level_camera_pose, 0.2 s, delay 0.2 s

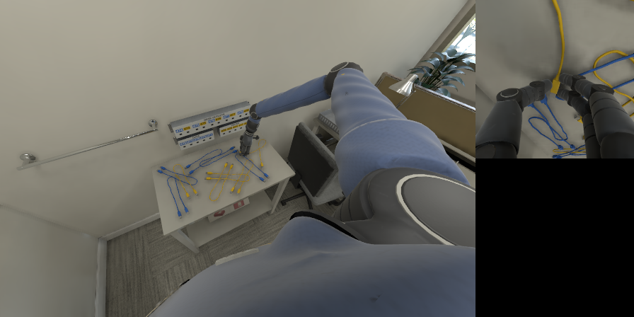R 30 884 776, -24 97 -3, 18 2 -98, 10, tips 0 -16 176, 15 17 177, -15 15 178. Base. Head -27 51. Camera 910, 0 78 63, 100 0 0
R508721444476597497518502402010t500500500i500500500m500500500 B500500500 E500500

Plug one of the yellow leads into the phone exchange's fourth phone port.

R507721444476597498518502402000t500509497i500495499m500493497
